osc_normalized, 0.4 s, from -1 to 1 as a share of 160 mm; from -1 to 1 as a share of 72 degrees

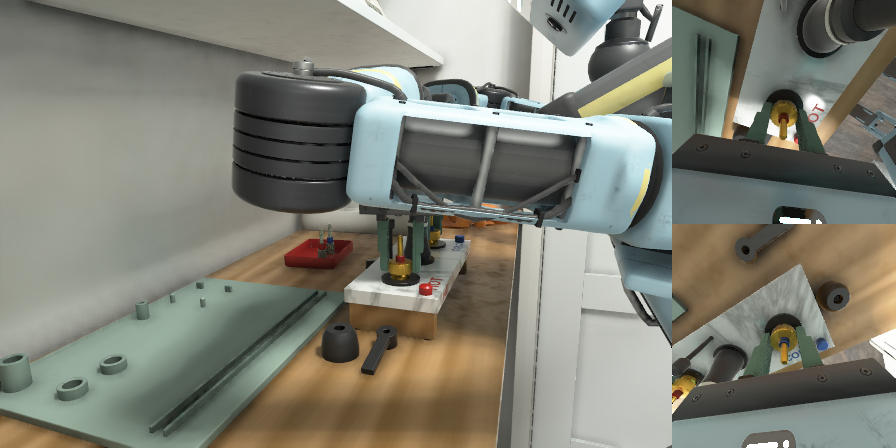R 400 -104 90, -1 -1 -100, -23 -97 1, 34. L 388 100 89, 1 0 -100, -97 -24 -1, 34. Base. Camera 179 714 287, 44 -87 -21, -89 -44 -3

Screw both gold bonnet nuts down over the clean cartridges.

[0.001, 0.004, -0.001, 0.001, 0.000, -0.005, 0.11, 0.000, 0.000, 0.000, 0.000, 0.000, 0.000, 0.14, 0.000, 0.000, 0.000]
